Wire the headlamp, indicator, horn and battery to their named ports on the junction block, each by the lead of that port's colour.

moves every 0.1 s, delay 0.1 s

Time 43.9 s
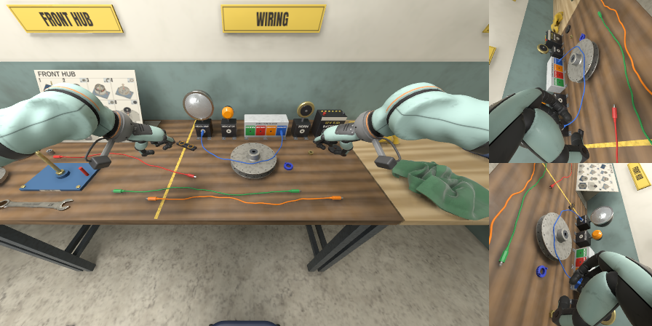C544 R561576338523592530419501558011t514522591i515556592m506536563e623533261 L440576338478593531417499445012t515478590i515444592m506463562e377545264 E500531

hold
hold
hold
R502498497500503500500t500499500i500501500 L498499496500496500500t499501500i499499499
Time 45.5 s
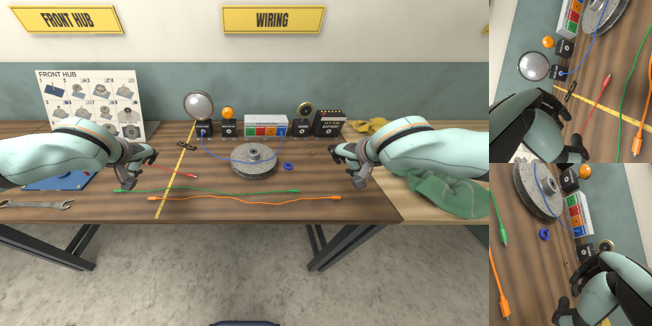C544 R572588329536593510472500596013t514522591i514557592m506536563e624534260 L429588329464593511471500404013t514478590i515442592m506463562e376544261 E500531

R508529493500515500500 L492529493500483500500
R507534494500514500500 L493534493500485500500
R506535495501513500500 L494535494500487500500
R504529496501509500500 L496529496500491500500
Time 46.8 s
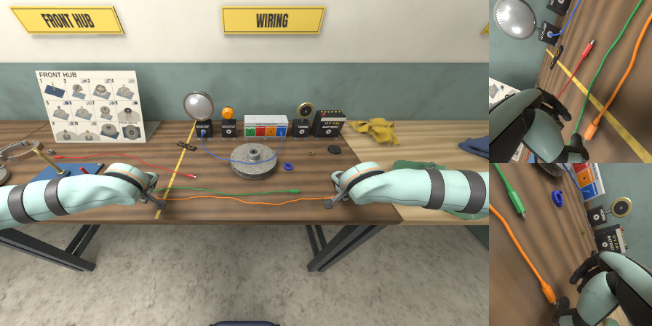C544 R576612326538593500499500600013t514522591i514557592m506536563e621544268 L426612326463593500499500400013t514478590i515442592m506463562e378556265 E500531

R500515498 L500516498
R500513498 L500512498
R500508499 L500508498
L500503499
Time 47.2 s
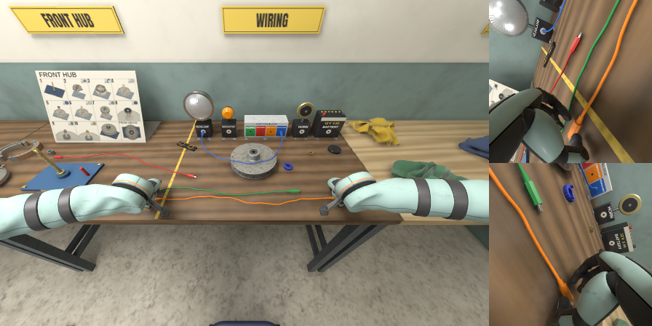C544 R576617326538593500499500600013t514522591i514557592m506536563e621548268 L425618325462593501499500400013t514478590i515442592m506463562e378560265 E500531

hold
R500499499
Rt500503500i500497500 Lt501498500i500503500
Rt500505500i500495500 Lt501495500i500505500
hold
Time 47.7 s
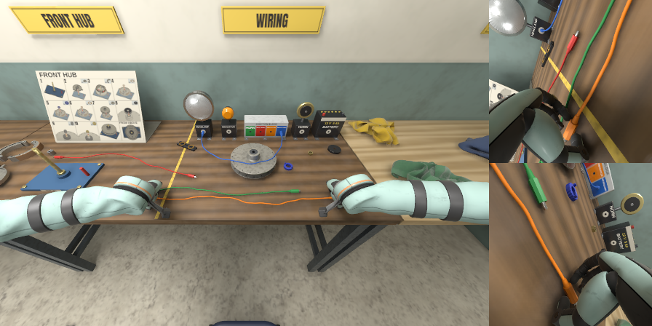C544 R576618326538593500499500600011t514523591i514556592m506536563e621548269 L425618326462593501499500400012t514478590i515444592m506463562e378560265 E500531

Ri500495500 Li500505500
Rt500502500i500495500 Li501505500
Ri500495500 Lt500499500i501505500
Rt500502500i500495500 Lt500498500i501505500
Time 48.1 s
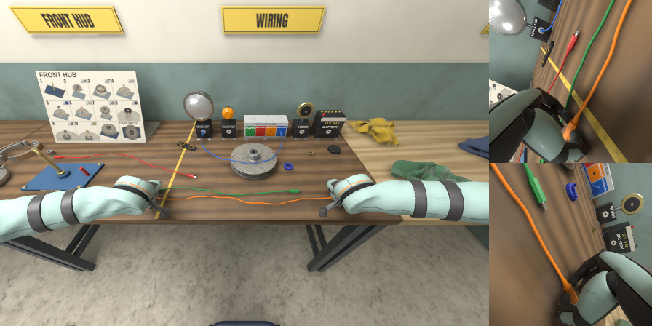C544 R576618326538593500499500600004t514527591i515550592m506536563e621548269 L425618326462593501499500400004t515473590i515450592m506463562e378560265 E500531

Rt500498500i500499500 Li500501500
Rt500501498i500498498m500500499 Lt500500499i500501499
Rt501503497i501496497m500500497 Lt500498498i500503498m500500498
Rt501506497i501495497 Lt500496497i501505497m500500497
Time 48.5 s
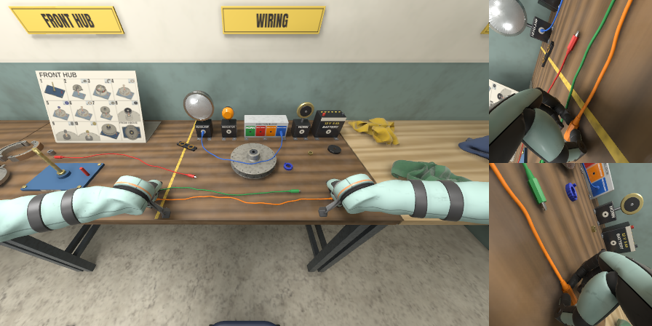C544 R576618326538593500499500600003t514527590i515548591m506536562e621548269 L425618326462593501499500400003t515473590i515451591m506463562e378560265 E500531

Rt501504499i501497499m500500497 Lt500498499i500503499
Rt500503500m500500497 Lm500500497
Rt500502500i500498500
Rm500500497 Lt500498500m500500497
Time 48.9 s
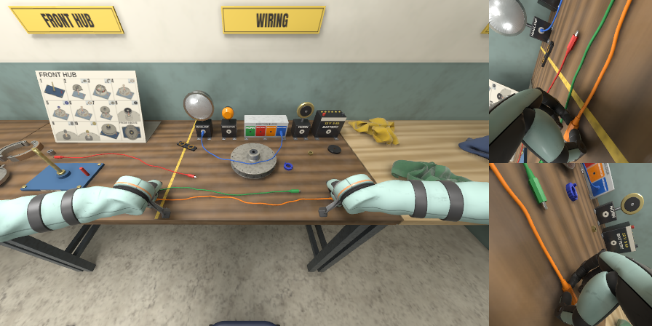C544 R576618326538593500499500600002t515527590i516548591m506537558e621548269 L425618326462593501499500400003t515473590i515452591m506463558e378560265 E500531

R500497499t500503499i500497499 L500498499t500497499i500503499
R500492499500499500500t501505497i501495497m500500498 L501492499500501500500t501494498i501505498m500500498
R499485499i501494497m500500498 L502485499m500500498
R497475498500497501500t500507497i501493497 L504474499500502499500t501494498i501506497m500500498
